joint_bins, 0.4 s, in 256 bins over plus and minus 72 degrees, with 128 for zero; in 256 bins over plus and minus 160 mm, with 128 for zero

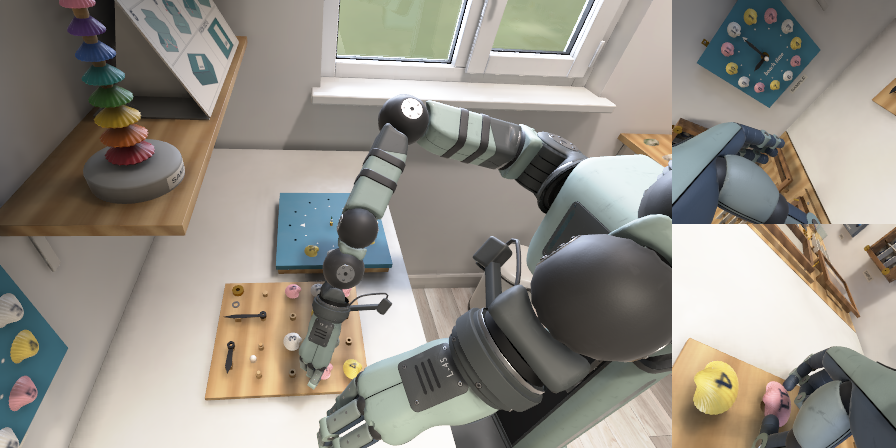R joints 107 19 52 92 22 -2 -68, 537 -6 23, 0 0 -100, 57 82 0, 18, tips 14 17 91, 14 58 91, 5 37 58, -8 34 52. L joints 151 32 56 97 67 -18 -28, 527 195 334, 0 0 -100, -100 0 0, 81, tips 13 10 103, 18 -89 104, 3 -89 105, -11 -90 102. Torso joints 672. Base. Camera 615 303 672, -19 -72 -67, -98 19 7

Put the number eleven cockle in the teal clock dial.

137 133 133 133 136 122 130 9 128 128 128 128 127 128 128 128 127 128 129 126 128 128 128 128 128 128 128 255 128 128 128 128 128 128 128 128 128 128 128 128 128 128 128 128
